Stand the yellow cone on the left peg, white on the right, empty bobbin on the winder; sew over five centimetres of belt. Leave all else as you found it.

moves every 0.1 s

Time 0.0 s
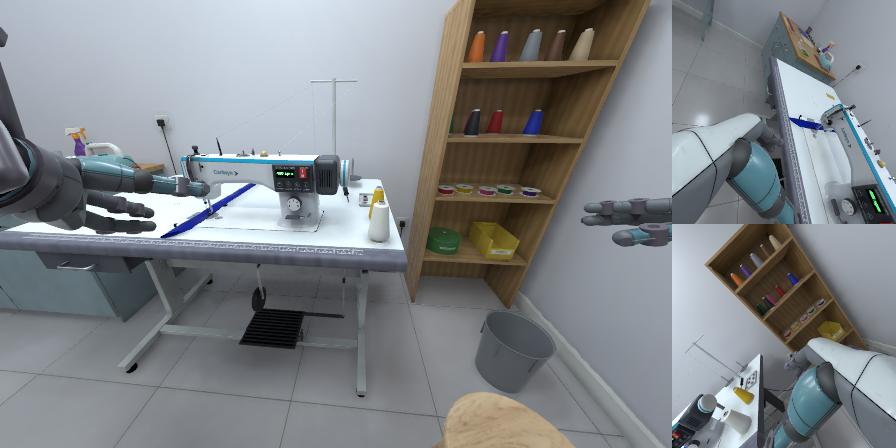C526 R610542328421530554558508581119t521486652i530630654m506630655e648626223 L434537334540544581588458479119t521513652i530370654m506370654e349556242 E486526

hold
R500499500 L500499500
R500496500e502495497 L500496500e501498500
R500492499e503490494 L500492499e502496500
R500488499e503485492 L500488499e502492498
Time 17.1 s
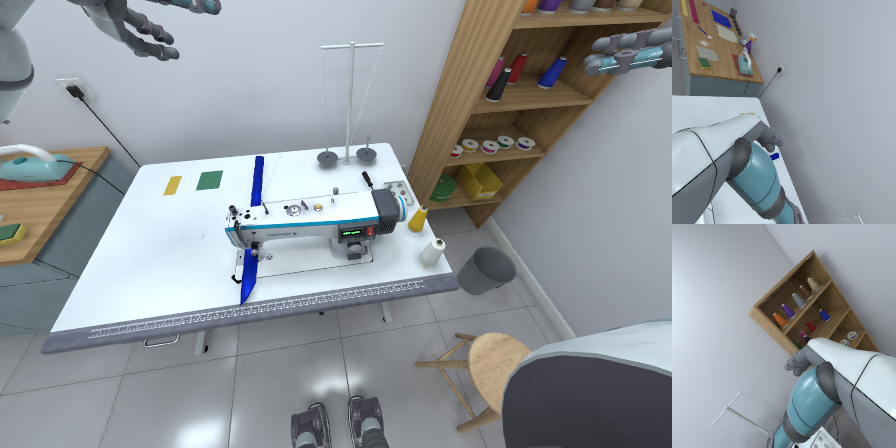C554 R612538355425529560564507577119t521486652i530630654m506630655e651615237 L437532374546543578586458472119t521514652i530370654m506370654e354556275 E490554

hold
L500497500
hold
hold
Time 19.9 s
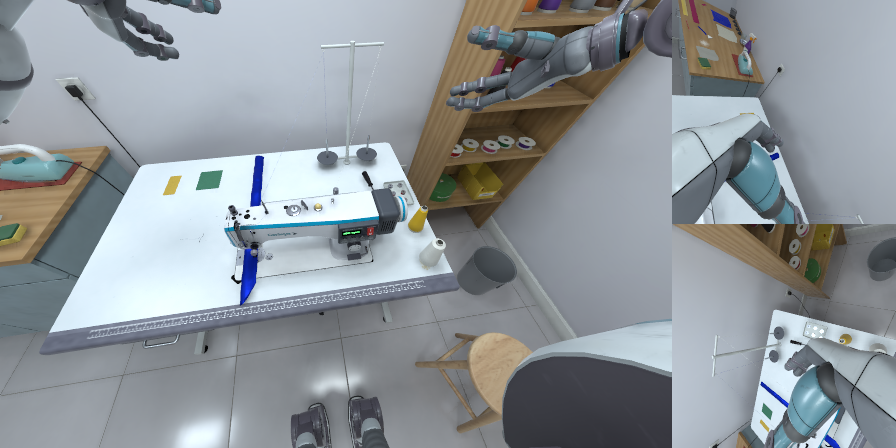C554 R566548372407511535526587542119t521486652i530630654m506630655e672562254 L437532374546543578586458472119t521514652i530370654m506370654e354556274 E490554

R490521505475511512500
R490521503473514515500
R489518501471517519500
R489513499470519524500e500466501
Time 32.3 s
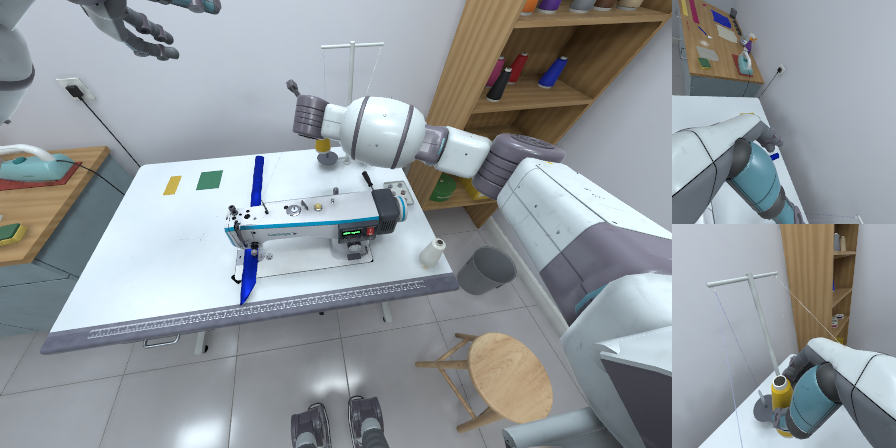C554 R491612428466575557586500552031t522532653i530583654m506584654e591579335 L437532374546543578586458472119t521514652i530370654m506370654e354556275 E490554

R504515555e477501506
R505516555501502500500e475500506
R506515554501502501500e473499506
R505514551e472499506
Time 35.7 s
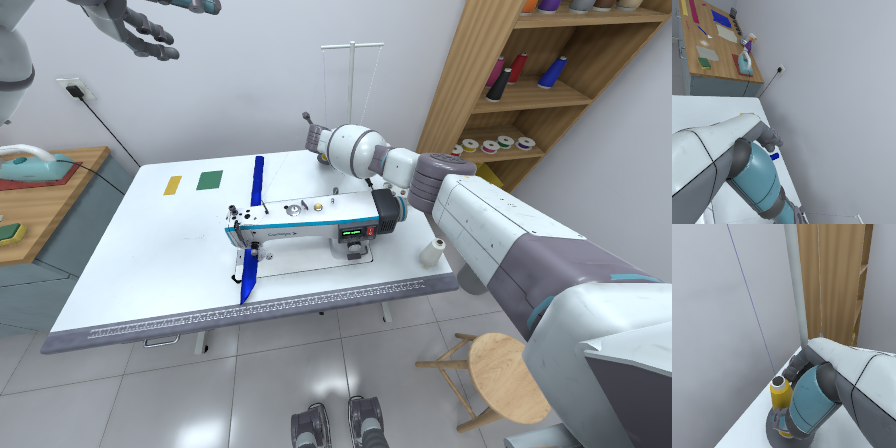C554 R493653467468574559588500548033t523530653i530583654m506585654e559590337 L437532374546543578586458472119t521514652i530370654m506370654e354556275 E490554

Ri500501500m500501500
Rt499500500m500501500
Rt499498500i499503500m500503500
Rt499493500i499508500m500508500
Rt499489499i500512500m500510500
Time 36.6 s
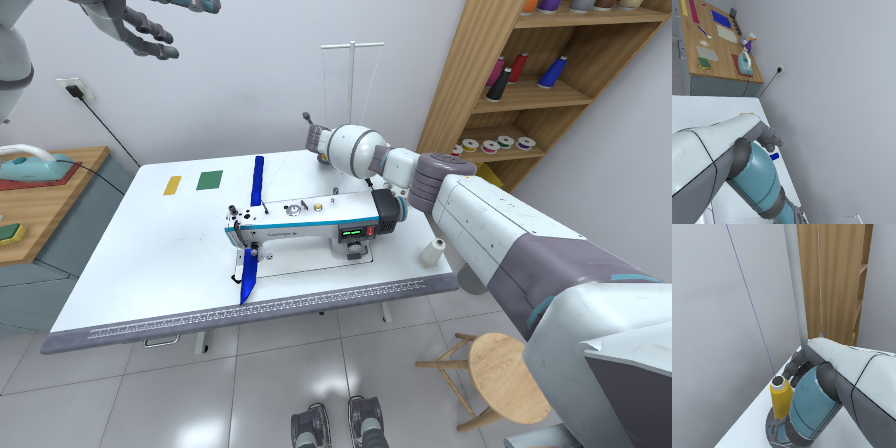C554 R493653467468574559588501548069t521513653i530603654m506602654e559590337 L437532374546543578586458472119t521514652i530370654m506370654e354556275 E490554

hold
R500501500
R501498498m500503500
R503493495
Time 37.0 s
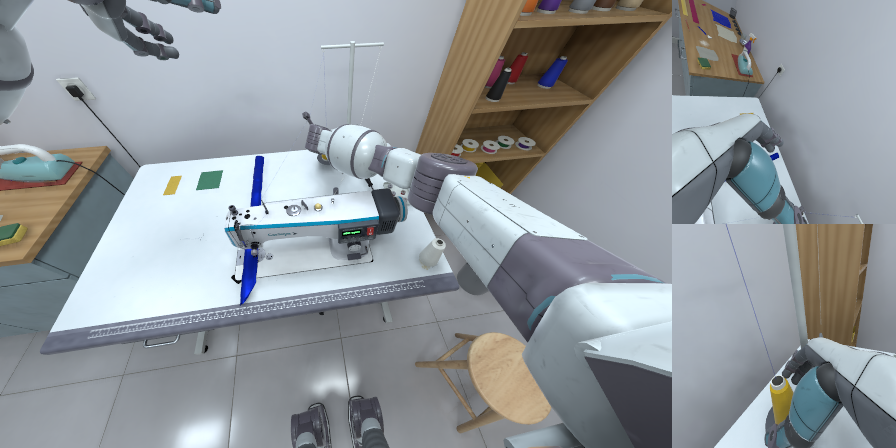C554 R493652467468574559588501548082t521507653i530609654m506609654e560590336 L437532374546543578586458472119t521514652i530370654m506370654e354556275 E490554

R506482489m500501500
R511471482m500499500
R511463473e541489500
R508461466e542487499
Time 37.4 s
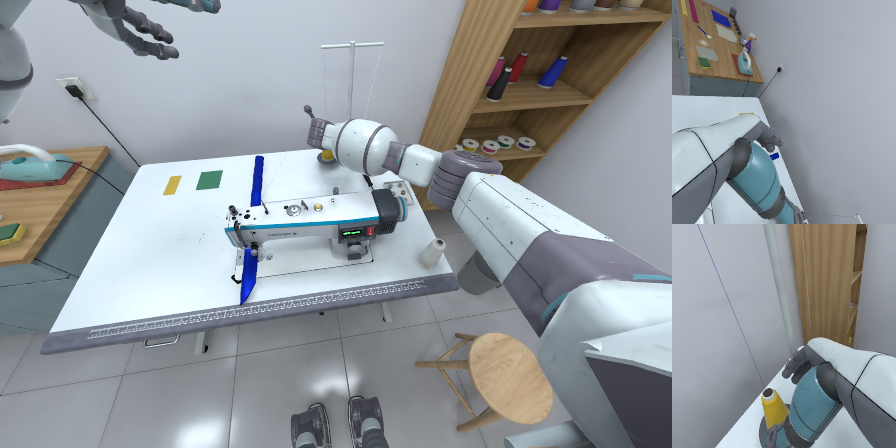C554 R497642459468574559588500547082t521507653i530609654m506610654e573587336 L437532374546543578586458472119t521514652i530370654m506370654e354556274 E490554

R503463459e537489497
R498468454e531494496
R494471452e525495496
R493474451e520496496
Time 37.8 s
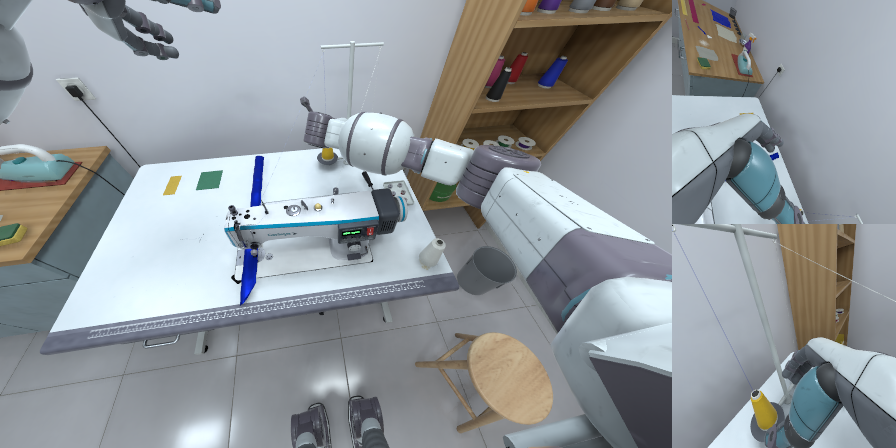C554 R497629443468574560588500547082t521507653i530609654m506609654e586584335 L437532374546543578586458472119t521514652i530370654m506370654e354556275 E490554

R492474450499499500500e517496496
R493475449e516496496
R494478448499498500500e515497497
R494479448499497500500e514497497
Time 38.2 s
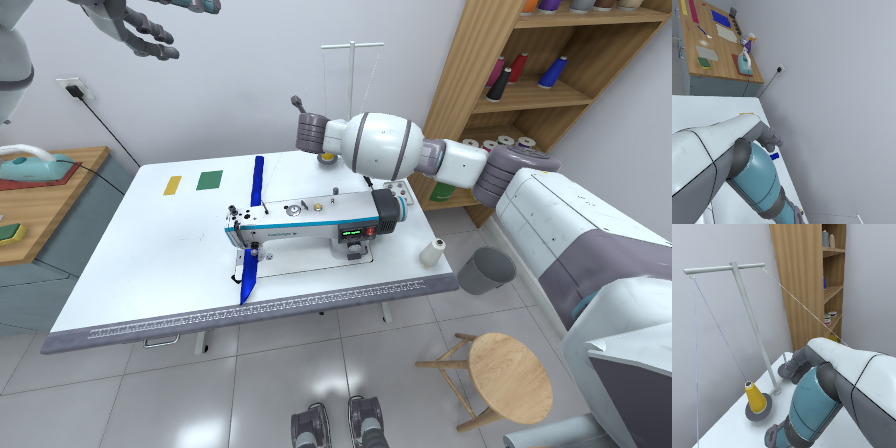C554 R494618420467574559587500549082t521507653i530609654m506609654e594583333 L437532374546543578586458472119t521514652i530370654m506370654e354556275 E490554

R495481448499496499500e514498496
R496481447499495499500e514498495
R498483446499494500500e515498494
R500485445499493500500e516498494
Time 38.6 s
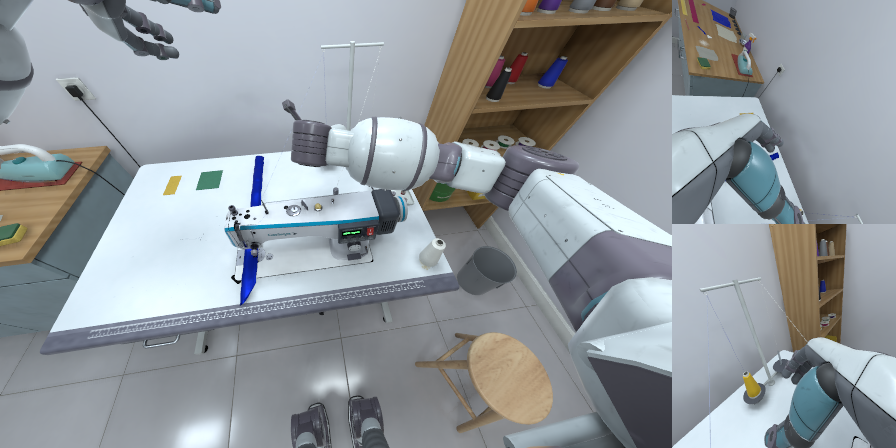C554 R492610398464574557584500554082t521507653i530609654m506609654e600582331 L437532374546543578586458472119t521514652i530370654m506370654e354556274 E490554

R505487446499492500500e521497492
R513488448499492500500e527496489
R526488456499492500500e539493483
R540491465499493500500e550490475
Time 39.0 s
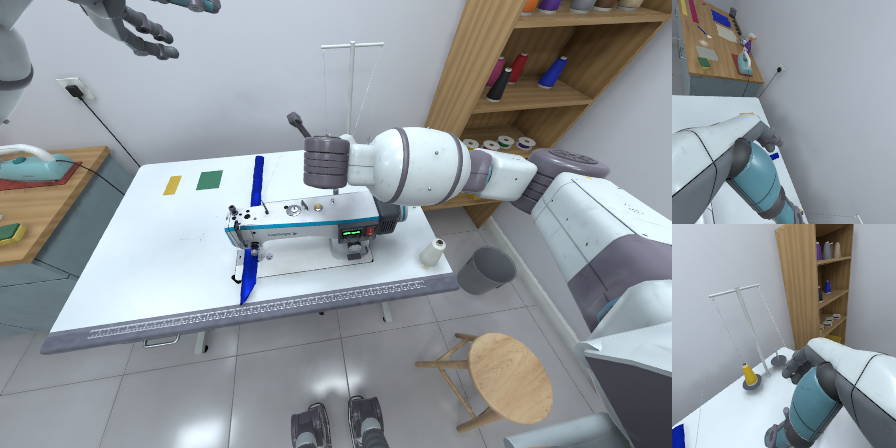C554 R497605376458574552577500563082t521507653i530609654m506609654e611581326 L437532374546543578586458472119t521514652i530370654m506370654e354556274 E490554

R550494478500495500500e559486468
R555497489500496500500e562482462
R557499496499496500500e562479456
R557500499499497500500e559477452
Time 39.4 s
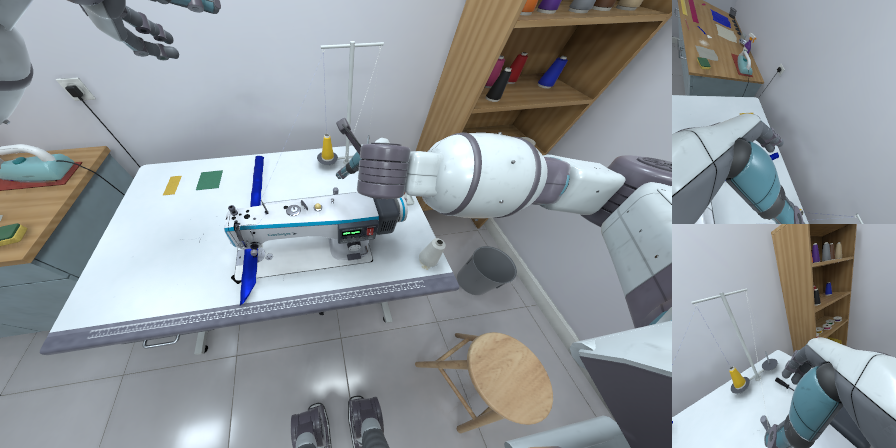C554 R519604370454574549573500568082t521507653i530609654m506609654e636574311 L437532374546543578586458472119t521514652i530370654m506370654e354556274 E490554

R557501499500497500500e555475448
R556504497500497500500e551474445
R556508496499497500500e546473443
R555510495499497500500e541472442
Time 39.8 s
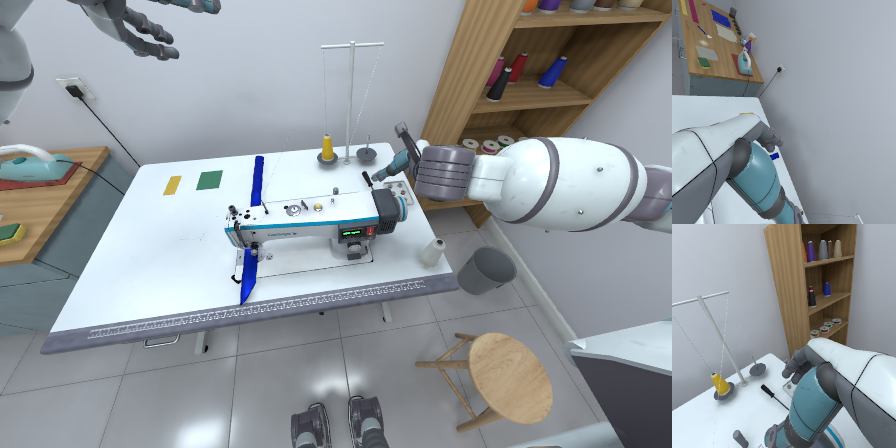C554 R539605370453574547571500571082t521507653i530609654m506609654e657563288 L437532374546543578586458472119t521514652i530370654m506370654e354556274 E490554

R554515492499496499500e536471441
R552518490500496499500
R551520489500496499500
R550524488499496499500
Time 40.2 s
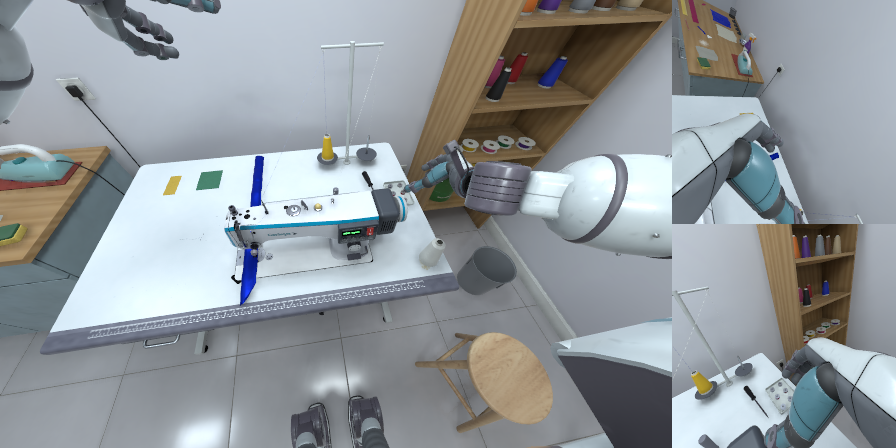C554 R564613366451576544566499575082t521507653i530609654m506609654e670551264 L437532374546543578586458472119t521514652i530370654m506370654e354556274 E490554

R547526485499496499500
R545528482499496500500
R539531477499497500500
R533534471499497499500
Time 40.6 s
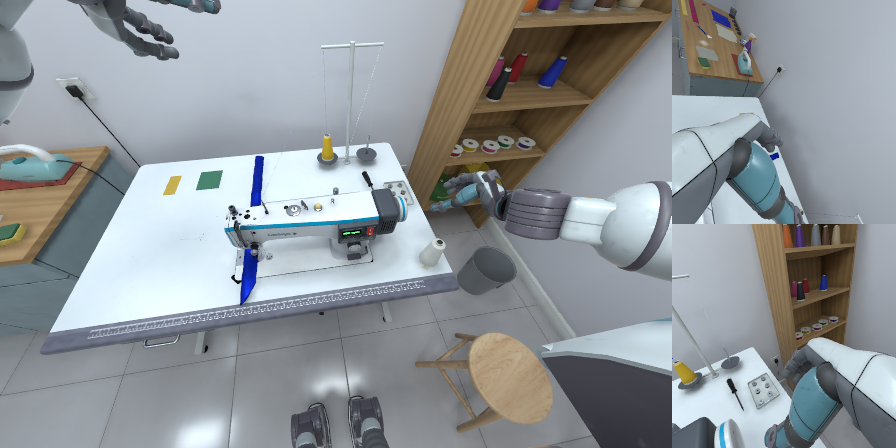C554 R583625358449576540561500579082t521507653i530609654m506609654e675540247 L437532374546543578586458472119t521514652i530370654m506370654e354556274 E490554

R523535466
R515536463500499500500
R508535462
R505532464
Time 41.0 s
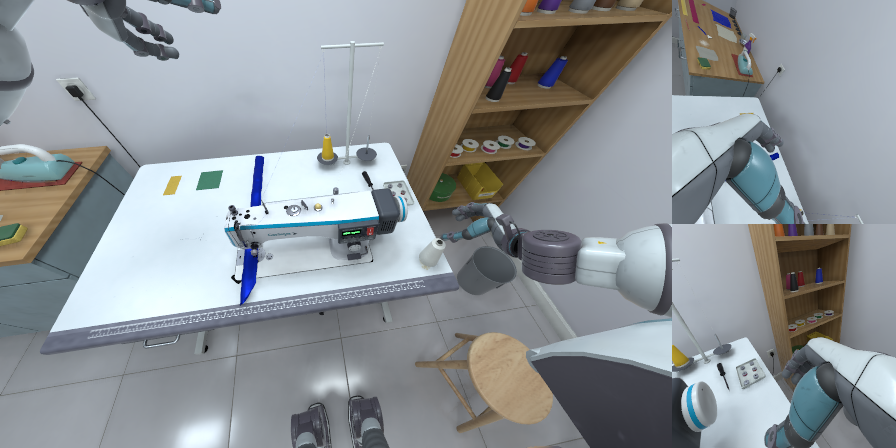C554 R590638345449577538560500580082t521507653i530609654m506609654e676536241 L437532374546543578586458472119t521514652i530370654m506370654e354556275 E490554

R502524472
R500517481
R500509491
hold
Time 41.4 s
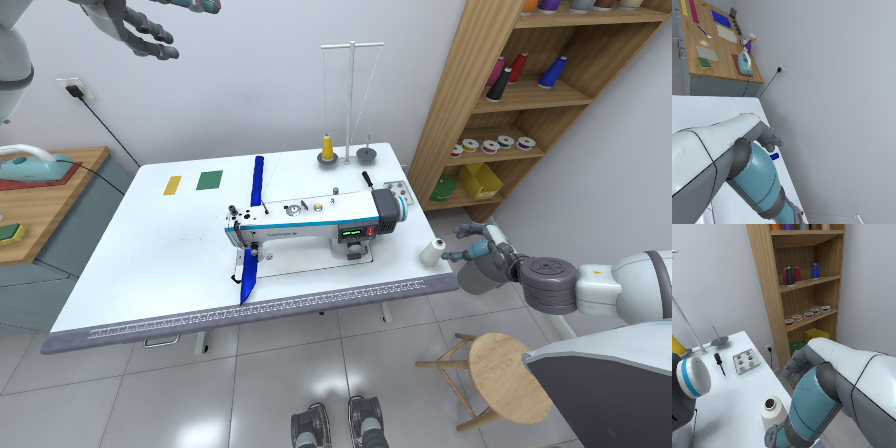C554 R590647334449577539560500580082t521507653i530609654m506609654e676537241 L437532374546543578586458472119t521514652i530370654m506370654e354556275 E490554

hold
hold
R498504501t500504500i500497500m500498500
R496509502t500506500i500494500m500494500
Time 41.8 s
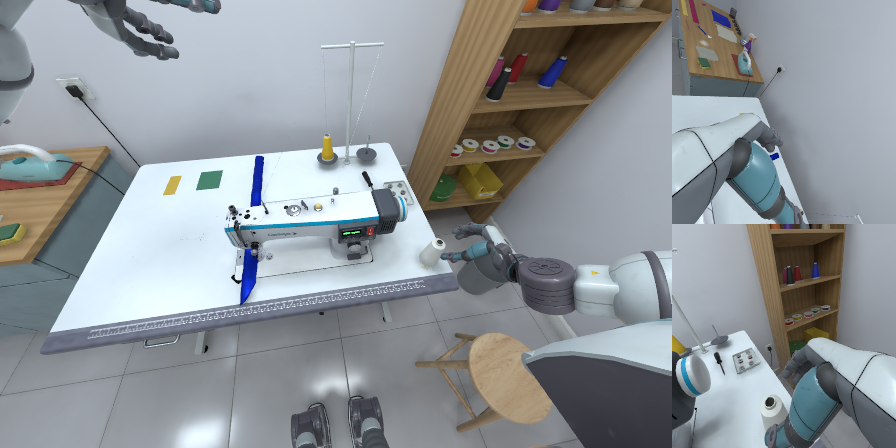C554 R590649334449577538560500580079t521508653i530608654m506608654e676537241 L437532374546543578586458472119t521514652i530370654m506370654e354556275 E490554

R494518505t500506500i500494500m500491500
R492524508t500505500i500494500m500495500
R490527509t500505500i500495500m500495500
R490526508t500504500i500495500m500497500
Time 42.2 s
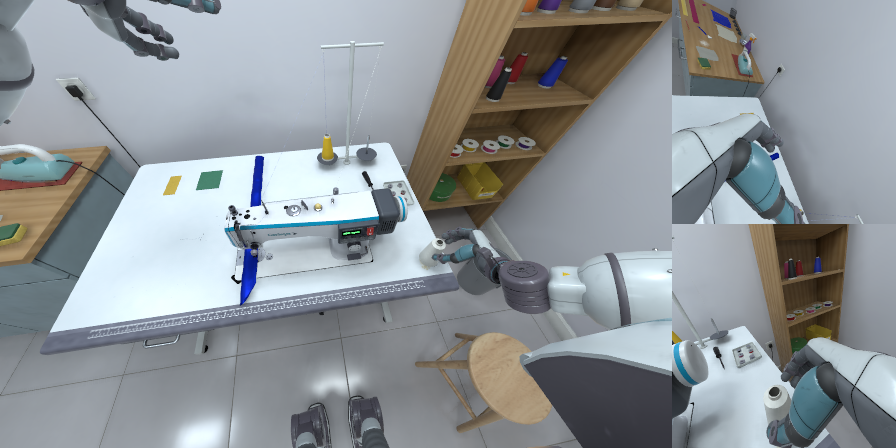C554 R586659337448577538559500580065t521515653i529600654m506600654e675545248 L437532374546543578586458472119t521514652i530370654m506370654e354556274 E490554

R492520505t500501500i500499500m500499500
R495513503499500499500t500509500i500494500m500497500
R498506501t500502500i500499500m500499500
R499502500500500500500t500507500i500495500m500497500
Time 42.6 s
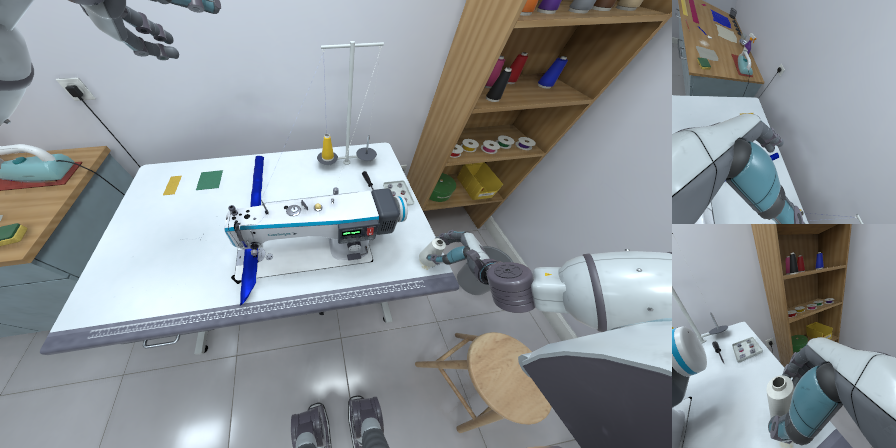C554 R585664338449577538559500580057t522520653i529596654m506598654e673551253 L437532374546543578586458472119t521514652i530370654m506370654e354556275 E490554

Rt500497500i500502500m500501500
Rt500502500i500497500m500497500
Rt500504500i500496500m500495500
Rt500504500m500495500
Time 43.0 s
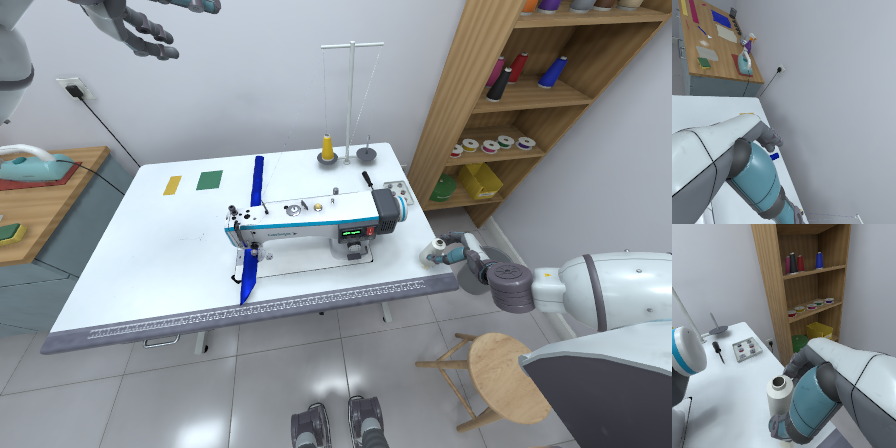C554 R585664338449577538560500580050t522523653i529593654m506594654e673551253 L437532374546543578586458472119t521514652i530370654m506370654e354556275 E490554

Rt500504500i500496500m500495500
Rt500503500i500496500m500495500
Rt500503500i500496500
Rt500499500i500501500m500501500
Rt500508498i500496499m500499499
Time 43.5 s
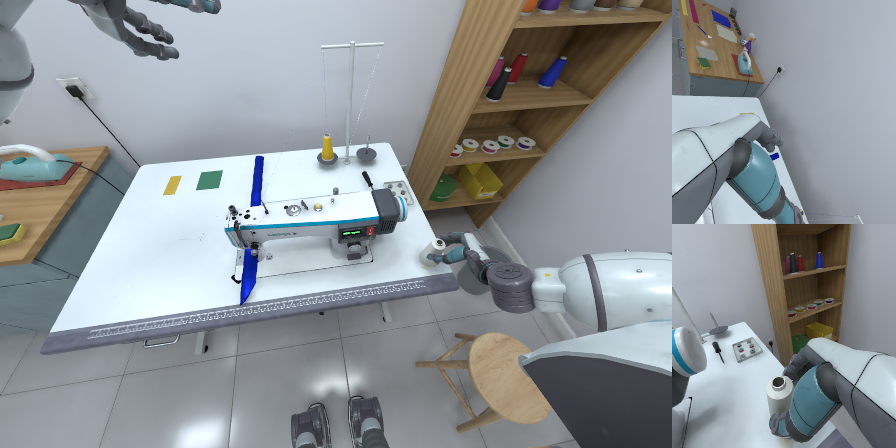C554 R585664338449577538560500580045t522524653i529589654m506590654e673551253 L437532374546543578586458472119t521514652i530370654m506370654e354556275 E490554

Rt501517497i500491498m500495499
Rt502523495i500485497m500492498
hold
Rt502522495i500485497m500491498
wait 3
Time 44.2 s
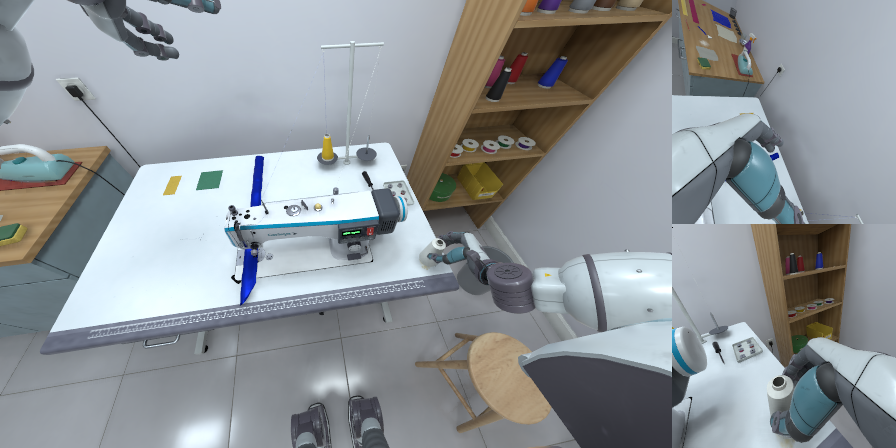C554 R585664338449577538559500580041t521527653i530588654m506589654e673551253 L437532374546543578586458472119t521514652i530370654m506370654e354556275 E490554

R501494502
R501485504
R502470507
R501459511
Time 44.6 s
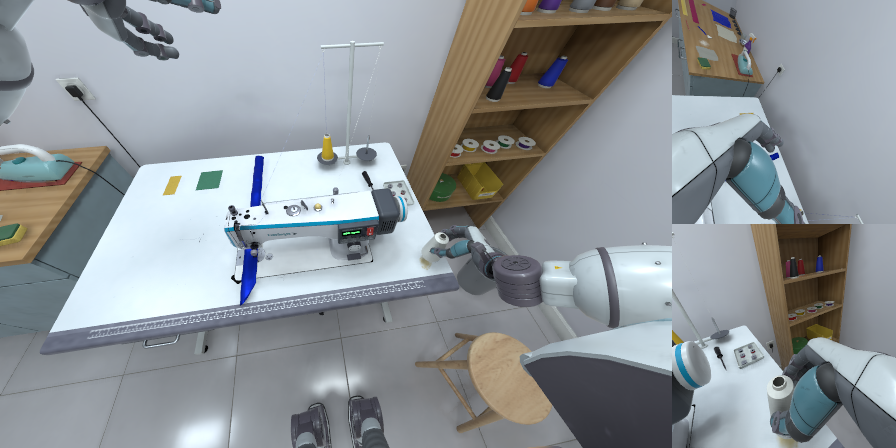C554 R585655340449577538560500580041t521527653i530588654m506589654e674547250 L437532374546543578586458472119t521514652i530370654m506370654e354556274 E490554

R500453520
R497454529
R493463540
R490472549501501501500
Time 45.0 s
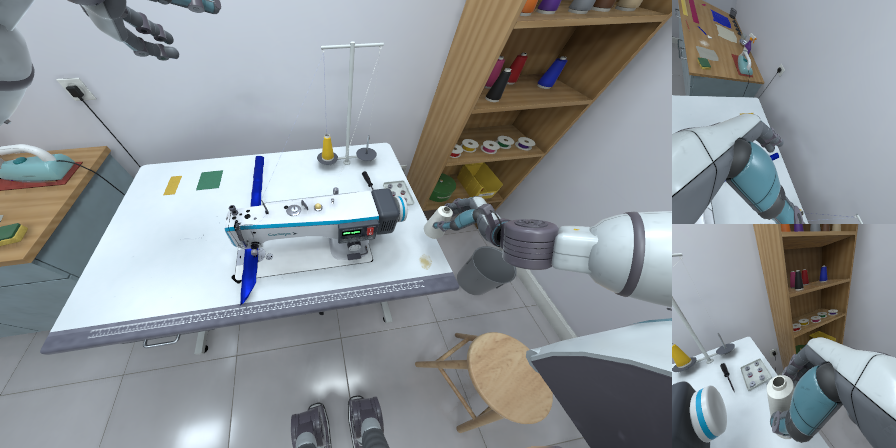C554 R583638354449577538560500580041t521527653i530588654m506589654e675542248 L437532374546543578586458472119t521514652i530370654m506370654e354556275 E490554

R488482554
R487487555501501501500
R486489555501501501500e488521537
R486489555501502501500
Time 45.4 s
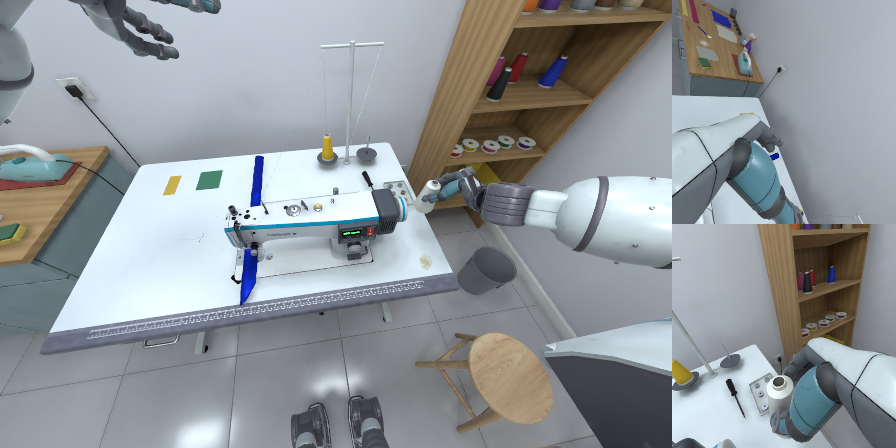C554 R578633375448576539561501579041t521527653i530588654m506589654e671551260 L437532374546543578586458472119t521514652i530370654m506370654e354556274 E490554

R485487560
R484488559501501500500
R485492555501501500500
R485491555
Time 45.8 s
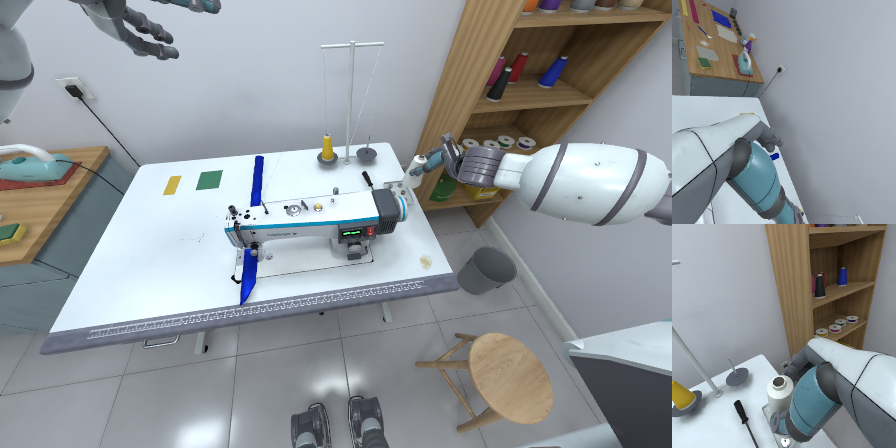C554 R572628401448575540561501579041t521527653i530588654m506589654e664558277 L437532374546543578586458472119t521514652i530370654m506370654e354556274 E490554

R484492554501501500500e476513540
R482493554e474512540
R480495554501501500500e471510541
R479497553e469510540
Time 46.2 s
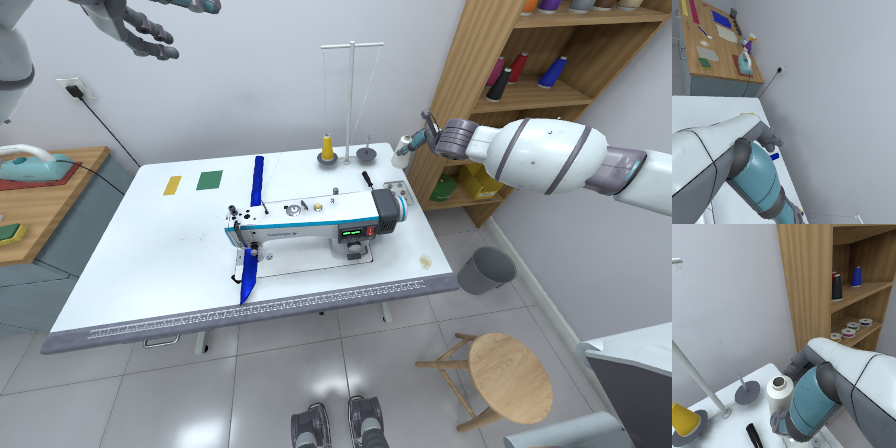C554 R564625424448575540562501579041t521527653i530588654m506589654e653563294 L437532374546543578586458472119t521514652i530370654m506370654e354556275 E490554

R478497553e467509539
R478498553501500500500e465509538
R477498553e462508537
R476500552501499500500e459507537
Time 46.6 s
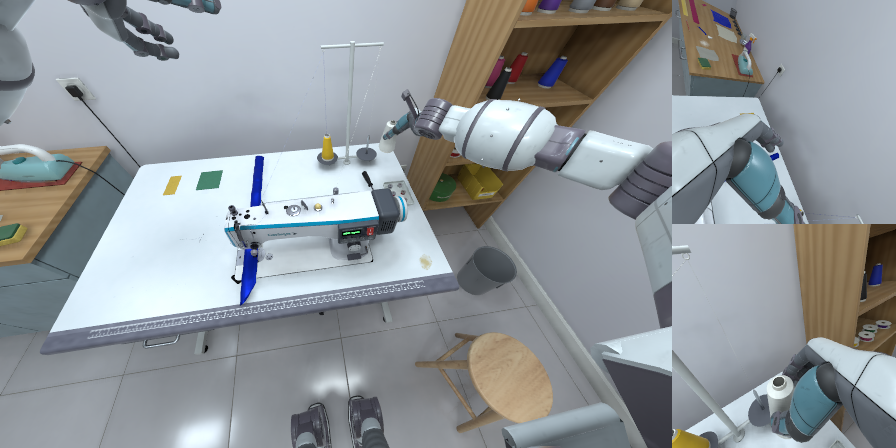C554 R554624446447575540561501579041t521527653i530588654m506589654e639566310 L437532374546543578586458472119t521514652i530370654m506370654e354556275 E490554

R474500552e456505536
R475502551501499499500e454504535
R476501548e453503532
R479501543501500500500e456502527
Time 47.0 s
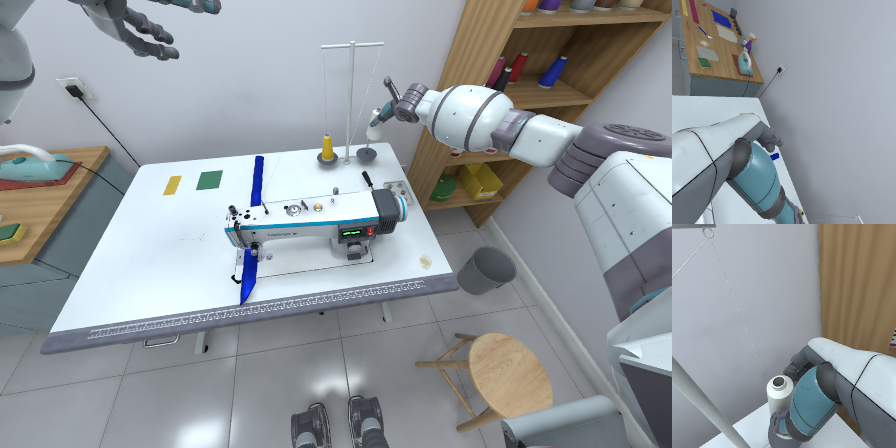C554 R543624467446575539559501580041t521527653i530588654m506589654e620568325 L437532374546543578586458472119t521514652i530370654m506370654e354556274 E490554

R485501531501500500500
R491501519
R497501509
hold
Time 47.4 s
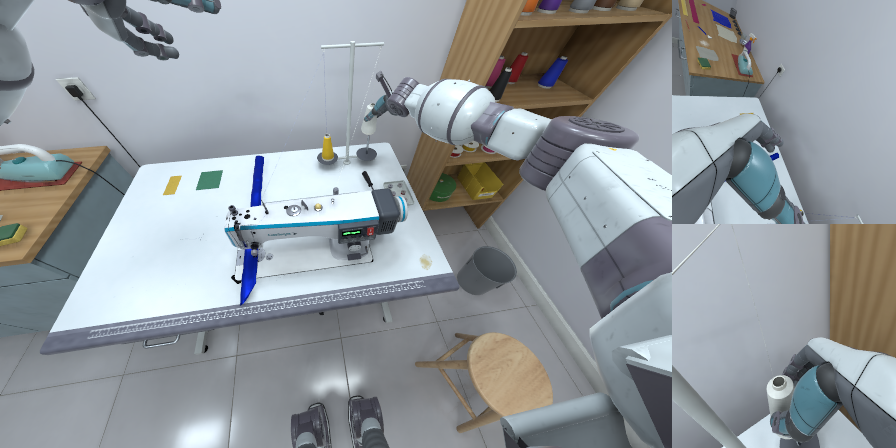C554 R540623475446575539559500581041t521527653i530588654m506589654e609568331 L437532374546543578586458472119t521514652i530370654m506370654e354556274 E490554

hold
hold
hold
hold
R501506500
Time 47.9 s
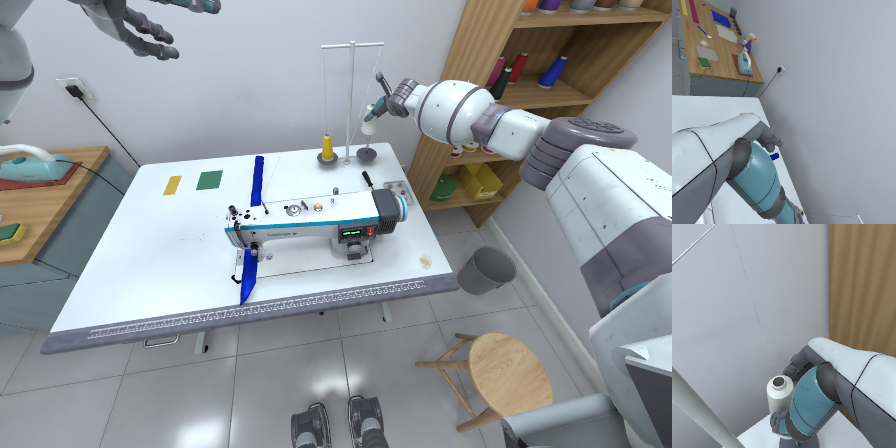C554 R540624474446574540559500580041t521527653i530588654m506589654e609568331 L437532374546543578586458472119t521514652i530370654m506370654e354556274 E490554

R502512500
R502523500
R502530500
R501536500e492515500
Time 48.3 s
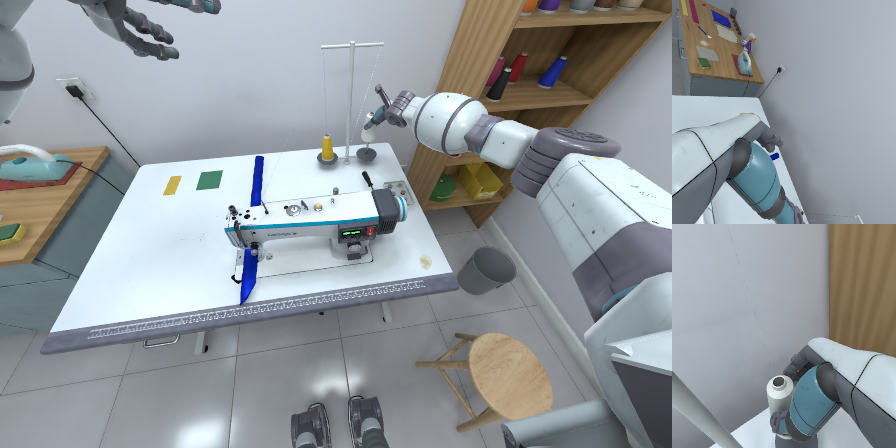C554 R540632475446575539559500581041t521527653i530588654m506589654e607573331 L437532374546543578586458472119t521514652i530370654m506370654e354556275 E490554

R501537500e490514500
R500535500e489515500
R500532499
R501527499
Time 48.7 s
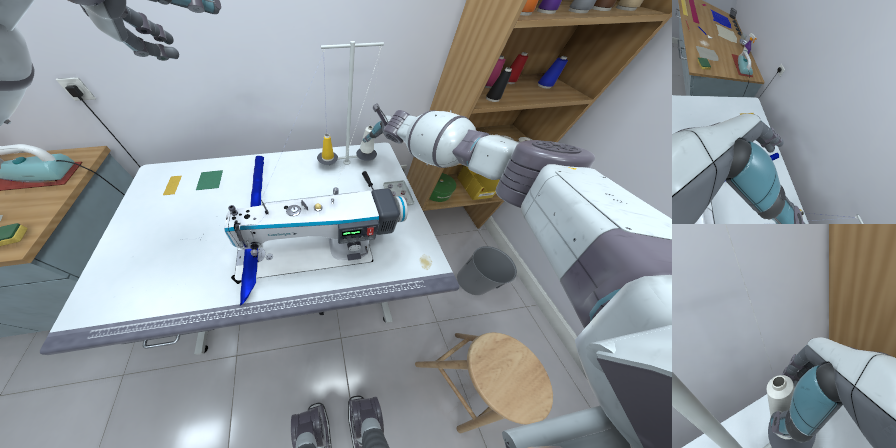C554 R541649474446575539559500581041t521527653i530588654m506589654e603579331 L437532374546543578586458472119t521514652i530370654m506370654e354556275 E490554

R500518500
R500512500
R500509499
R501506499
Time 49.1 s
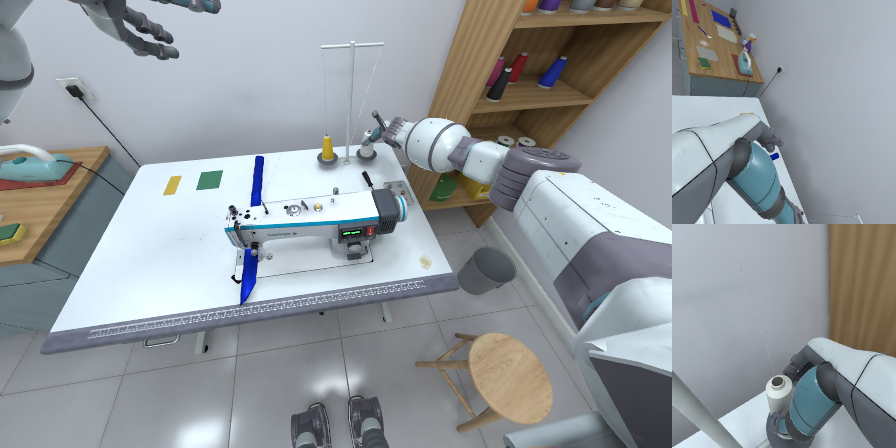C554 R540653475446574540559500581041t522527653i530588654m506589654e600582331 L437532374546543578586458472119t521514652i530370654m506370654e354556275 E490554

hold
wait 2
Rt501517497i499489498m500494498
R501504500t500506499i500496499m500498499
R501503500t500499500i500501500m500501500
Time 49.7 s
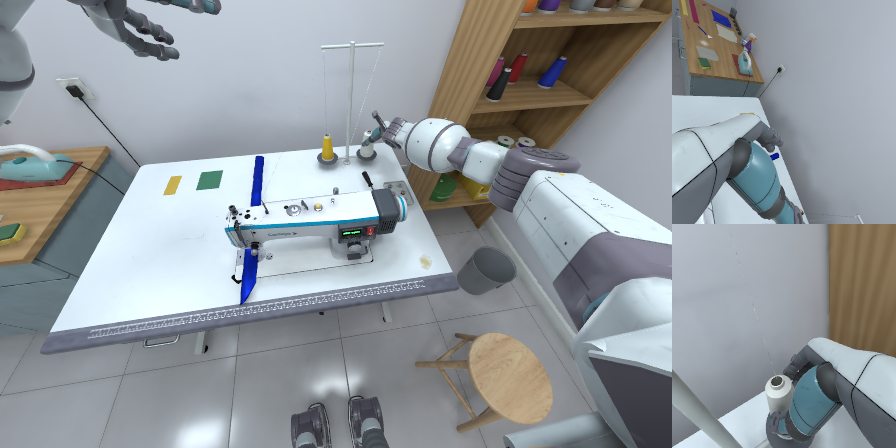C554 R540653475446574540559499581043t523526653i530588654m506589654e600582331 L437532374546543578586458472119t521514652i530370654m506370654e354556275 E490554

hold
R501502500i500501500m500501500
R501500500t499500500i500501500m500501500
Rt499498500i500503500m500503500
